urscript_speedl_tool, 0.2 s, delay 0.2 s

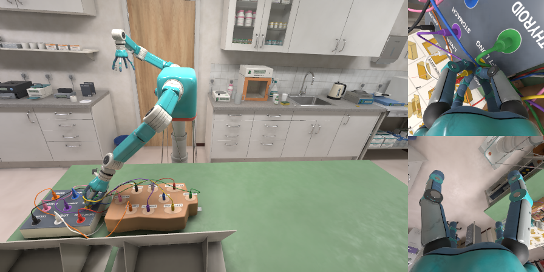R -572 231 1437, 1 100 0, 8 0 -100, 126, tips 0 -73 123, 72 0 123, 0 72 123, -72 0 123. L -490 689 618, -48 78 -40, -13 39 91, 1, tips 0 0 120, 13 0 121, 0 -14 122, -6 0 122. Base. Camera 1625, 2 47 88, 100 -5 0

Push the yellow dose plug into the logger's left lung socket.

speedl(in_tool([0.000, 0.000, 0.000, 0.00, 0.00, 0.00]), a=5) # right
rq_move(0) # right
set_thumb([0.000, 0.000, 0.000]) # right
set_index([0.000, 0.000, 0.000]) # right
set_middle([0.000, 0.000, 0.000]) # right
set_ring([0.000, 0.000, 0.000]) # right
speedl(in_tool([0.009, 0.000, 0.005, 0.00, 0.00, 0.00]), a=5) # left
rq_move(255) # left
set_thumb([0.000, 0.000, 0.000]) # left
set_index([0.000, 0.000, 0.000]) # left
set_middle([0.000, 0.000, 0.000]) # left
set_ring([0.000, 0.000, 0.000]) # left
set_base([0.000, 0.000, 0.00])
